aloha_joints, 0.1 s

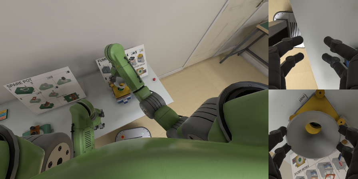R joints -29 -1 63 57 105 165 69, 470 21 256, 0 0 -100, 41 91 0, 91, tips 18 -55 147, 18 52 148, -18 52 148, -18 -53 148. L joints -3 -61 51 121 122 145 -54, 238 189 184, 0 0 -100, 100 2 0, 37, tips 19 26 147, 18 -26 146, -18 -26 147, -18 26 147. Torso joints 807. Base. Camera 93 -9 853, 44 -8 -89, -17 -99 0
[-0.055, -1.060, 0.889, 2.112, 2.135, 2.531, -0.937, 0.29, 0.019, 0.026, 0.147, 0.018, -0.026, 0.146, -0.018, -0.026, 0.147, -0.018, 0.026, 0.147, -0.510, -0.024, 1.095, 0.990, 1.833, 2.876, 1.198, 0.72, 0.018, -0.055, 0.147, 0.018, 0.052, 0.148, -0.018, 0.052, 0.148, -0.018, -0.053, 0.148, 0.807, 0.000, 0.000, 0.000]

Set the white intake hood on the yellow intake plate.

[-0.055, -1.051, 0.873, 2.113, 2.145, 2.519, -0.927, 0.29, 0.019, 0.026, 0.147, 0.018, -0.026, 0.146, -0.018, -0.026, 0.147, -0.018, 0.026, 0.147, -0.519, -0.022, 1.088, 0.978, 1.891, 2.813, 1.170, 0.61, 0.018, -0.047, 0.148, 0.018, 0.040, 0.148, -0.018, 0.040, 0.148, -0.018, -0.039, 0.148, 0.810, 0.000, 0.000, 0.000]
